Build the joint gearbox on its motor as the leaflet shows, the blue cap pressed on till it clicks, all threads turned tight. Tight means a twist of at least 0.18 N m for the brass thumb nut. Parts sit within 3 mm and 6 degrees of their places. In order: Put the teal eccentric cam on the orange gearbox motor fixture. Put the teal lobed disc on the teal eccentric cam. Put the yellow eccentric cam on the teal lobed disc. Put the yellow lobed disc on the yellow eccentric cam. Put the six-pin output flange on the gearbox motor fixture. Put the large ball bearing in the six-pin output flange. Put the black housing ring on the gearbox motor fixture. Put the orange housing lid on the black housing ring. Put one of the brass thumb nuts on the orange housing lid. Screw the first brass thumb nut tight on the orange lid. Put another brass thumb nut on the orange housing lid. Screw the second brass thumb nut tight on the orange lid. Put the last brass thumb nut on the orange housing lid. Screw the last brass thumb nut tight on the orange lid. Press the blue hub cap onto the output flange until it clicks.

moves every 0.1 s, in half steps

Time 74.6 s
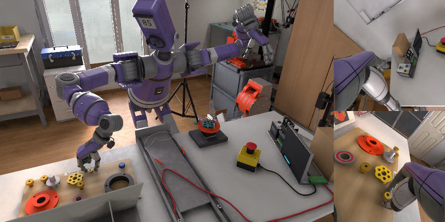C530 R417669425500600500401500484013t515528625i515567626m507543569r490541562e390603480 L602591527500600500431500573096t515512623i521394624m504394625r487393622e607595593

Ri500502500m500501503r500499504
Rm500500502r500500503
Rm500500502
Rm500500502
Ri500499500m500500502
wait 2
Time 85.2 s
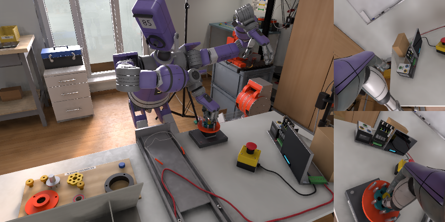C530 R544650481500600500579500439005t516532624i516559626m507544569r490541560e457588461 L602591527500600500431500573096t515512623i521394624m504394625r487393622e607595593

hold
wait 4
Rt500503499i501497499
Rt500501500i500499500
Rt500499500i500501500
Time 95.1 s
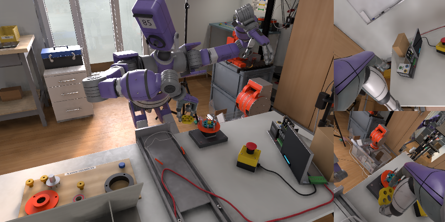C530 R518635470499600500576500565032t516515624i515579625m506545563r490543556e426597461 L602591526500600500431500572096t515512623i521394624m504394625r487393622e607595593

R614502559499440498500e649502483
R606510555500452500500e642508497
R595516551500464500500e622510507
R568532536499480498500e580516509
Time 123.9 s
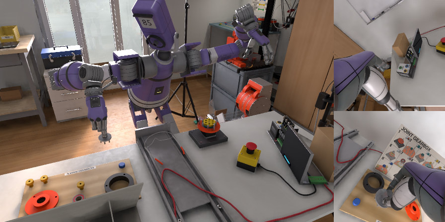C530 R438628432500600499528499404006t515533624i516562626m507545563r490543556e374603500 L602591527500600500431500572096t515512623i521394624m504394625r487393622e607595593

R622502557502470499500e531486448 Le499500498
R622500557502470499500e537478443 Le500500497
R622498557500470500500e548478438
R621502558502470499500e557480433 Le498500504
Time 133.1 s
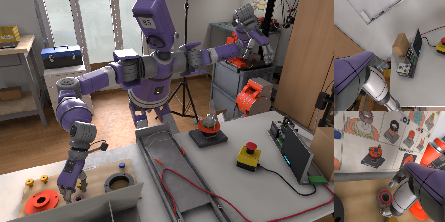C530 R416666390500600500462500408032t515514625i515579625m506543574r490541566e390608479 L602591527500600500431500573096t515512623i521394624m504394625r487393622e607595593

R500512500
R500508500
R500506500
hold
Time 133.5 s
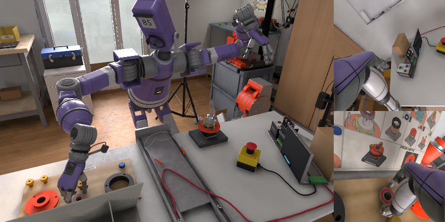C530 R416668390500600500462500408032t515514625i515579625m506543574r490541566e390608479 L602591527500600500431500573096t515512623i521394624m504394625r487393622e607595593

hold
Rt500505500i500497501
Rt500510500i500492501
Rt500513500i500488500
Rt500505500
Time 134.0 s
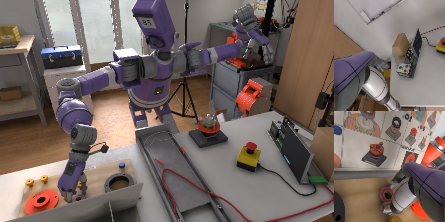C530 R416668390500600500462500408023t515521625i515574626m506543574r490541566e390609479 L602591527500600500431500573096t515512623i521394624m504394625r487393622e607595593

Rt501504499i501495499m500500499r500500499
Rt501508498i502491498m500500497r500500497
Rt501512497i502488497
Rm500500497r500500497
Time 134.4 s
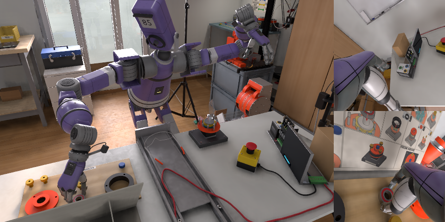C530 R416668390500600500462500408023t515521625i516573626m506543572r490541564e390609479 L602591527500600500431500573096t515512623i521394624m504394625r487393622e607595593

Rt501514497i501488497m500500497r500500497
Ri501488498m500500497
Rm500500497r500500497
R500498500
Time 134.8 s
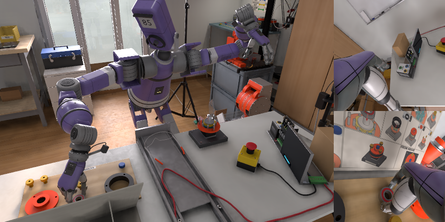C530 R416668390500600500462500408022t515521624i515573625m506544568r490541561e390609479 L602591527500600500431500573096t515512623i521394624m504394625r487393622e607595593

R500484500m500500497r500501497
R500464500
R501430502m500500497r500501498e495474504
R505400504
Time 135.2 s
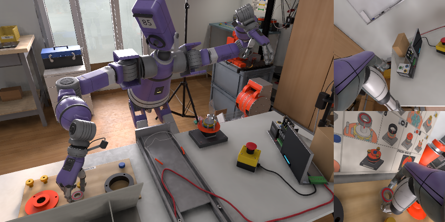C530 R416661390500600500462500408022t515521624i515573626m506544565r490542558e390606480 L602591526500600500431500573096t515512623i521394624m504394625r487393622e607595593

R516380511m500501498r500501498
R527380522
R551400539501492502500
R574424554501482502500
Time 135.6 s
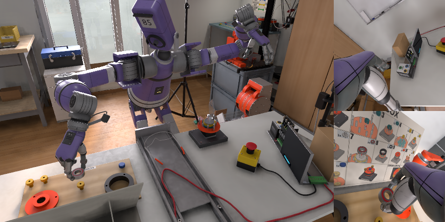C530 R422638394500600500464500407023t515521624i515573626m506545563r490543556e389601480 L602591527500600500431500572096t515512623i521394624m504394625r487393622e607595593

R594456566500474500500
R603484574500470500500e500494503
R606500578503468500500e501490502
R608500578503464500500
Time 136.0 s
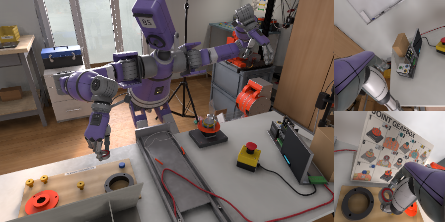C530 R442632408500600499483499401023t515521624i515573626m506545563r490543556e389599481 L602591527500600500431500573096t515512623i521394624m504394625r487393622e607595593

R608502578502462499500
R608504578502460499500
R610502580502456499500
R606500578502456499500
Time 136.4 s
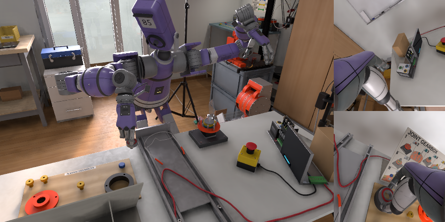C530 R464632424500600499511499401023t515521624i515573626m506545563r490543556e392598478 L602591527500600500431500573096t515512623i521394624m504394625r487393622e607595593

R608502578502454499500e538484473
R608502578502454499500
R604500576502456499500
R607500579502456499500
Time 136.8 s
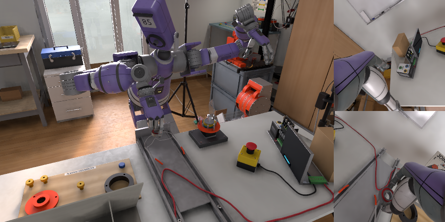C530 R487632441500600500542500409023t515521624i515573626m506545563r490543556e401595471 L602591527500600500431500572096t515512623i521394624m504394625r487393622e607595593

R607500576502458499500e569482465
R607500576500458500500
R604500576500460500500
R606500578502462499500
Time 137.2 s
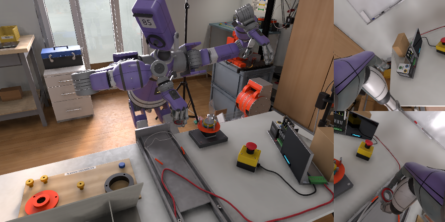C530 R508632456500600500567500426023t515521624i515573626m506545563r490543556e417592464 L602591527500600500431500572096t515512623i521394624m504394625r487393622e607595593

R607500576502466499500e599490474
R607500576502468499500e605484482
R599502573500474500500
R590504567499478498500
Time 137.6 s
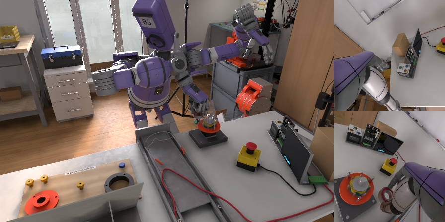C530 R530633472499600500582501443023t515521624i515573626m506545563r490543556e439590460 L602591527500600500431500572096t515512623i521394624m504394625r487393622e607595593

R572510553500486497500
R553514540502492499500
R533516523
R517516512
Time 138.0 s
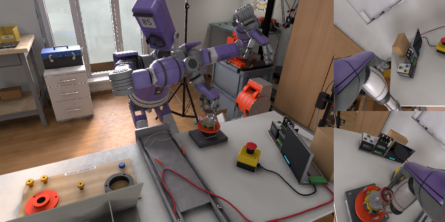C530 R542635481500600500586501449023t515521624i515573626m506545563r490543556e453591460 L602591527500600500431500572096t515512623i521394624m504394625r487393622e607595593

R505512504e506502501
Re497496500
hold
hold
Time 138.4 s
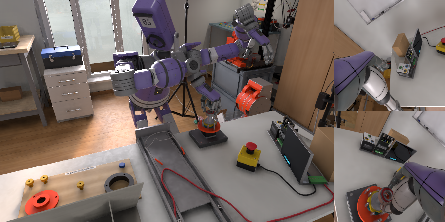C530 R543637481500600500586500449023t515521624i515573626m506545563r490543556e453591460 L602591527500600500431500573096t515512623i521394624m504394625r487393622e607595593

hold
R500504500
R500508503
R500510503
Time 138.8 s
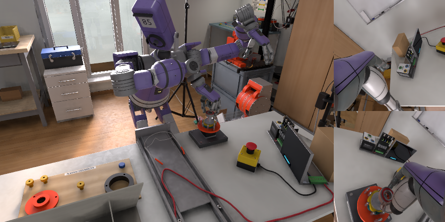C530 R543638481500600500586500448023t515521624i515573626m506545563r490543556e453591460 L602591527500600500431500573096t515512623i521394624m504394625r487393622e607595593

R500510500
R500512500
R500512500
R500510500
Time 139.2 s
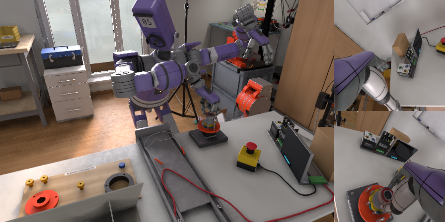C530 R543640482500600500586500449023t515521624i515573626m506545563r490543556e454593460 L602591527500600500431500573096t515512623i521394624m504394625r487393622e607595593

R500510500
R500510500
R500510500
R500510500
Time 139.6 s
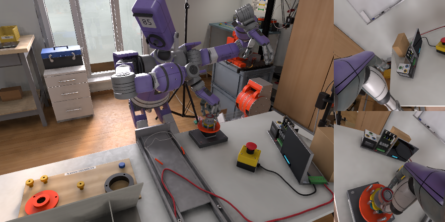C530 R543642482500600500586500449023t515521624i515573626m506545563r490543556e454594460 L602591527500600500431500573096t515512623i521394624m504394625r487393622e607595593

R500510500
R500510500
R500510500
R500510500
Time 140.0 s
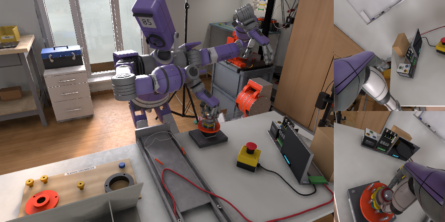C530 R543644482500600501586500449023t515521624i515573626m506545563r490543556e454595459 L602591527500600500431500573096t515512623i521394624m504394625r487393622e607595593

R500510500
R500510500
hold
hold
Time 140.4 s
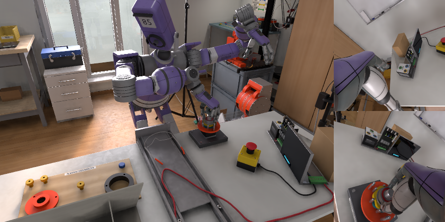C530 R543646482500600500586500449024t515521624i515574626m506545563r490543556e454596459 L602591527500600500431500573096t515512623i521394624m504394625r487393622e607595593

Rt501511498i501488498
Rt500505499i500495499
Rt500499500i500501500
Rt500499500
Rt500498500i500501500
Rt500498500i500502500
Rt500496500i500504500
hold
Rt500497500i500502500m500499504r500499504
Rm500499507r500498506
Rm500498507r500497507
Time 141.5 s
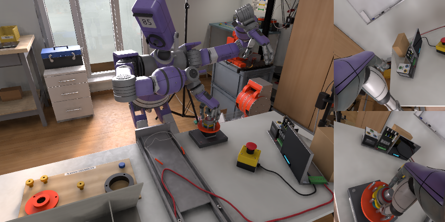C530 R543646482500600500586500449031t515516624i515579626m506543567r490541559e454596459 L602591527500600500431500573096t515512623i521394624m504394625r487393622e607595593

R500488500m500500506r500499506
R500472500t500499500m500500504r500500504
R486450488t500493500i500506500m500501503
R465434471500502500500t500488500i500512500r500500501e454462503
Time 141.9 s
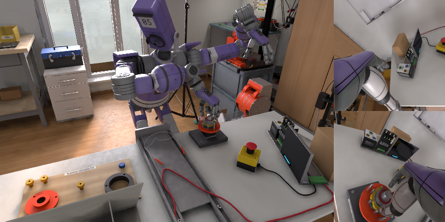C530 R542641481500600500586500449033t515514624i515580626m506543573r490540565e452594460 L602591527500600500431500573096t515512623i521394624m504394625r487393622e607595593

R438446449500512500500t500484500i500516500r500500501e424472500
R416470431500522500500t500482500i500517499e408490503
R402490419500530500500t500484499i500513499e396502507
R398496414500536500500t500490498i500510498e399506513
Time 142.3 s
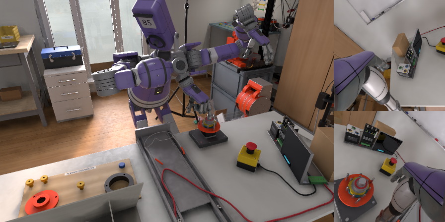C530 R526633467501600500578500437065t515492624i515601625m506544574r490540566e434591460 L602591527500600500431500573096t515512623i521394624m504394625r487393622e607595593

R398500417500540500500e408510518
R397502416501544502500e410514521
R398500414500546500500e420506527
R397500413498550501500
